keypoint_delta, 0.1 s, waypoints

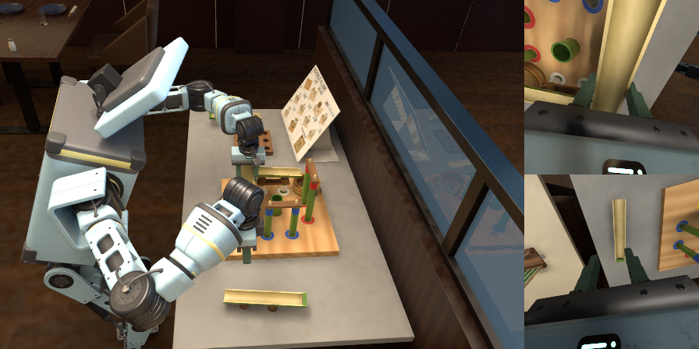R 5 877 735, 6 100 6, -10 -6 99, 42. L -2 993 1164, -1 100 -1, -100 -1 -10, 47. Base. Camera 1193, 3 64 77, 100 -5 0

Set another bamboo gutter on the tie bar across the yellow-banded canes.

R501499500498501500498501500 L500523501511501501491500499 B501500500
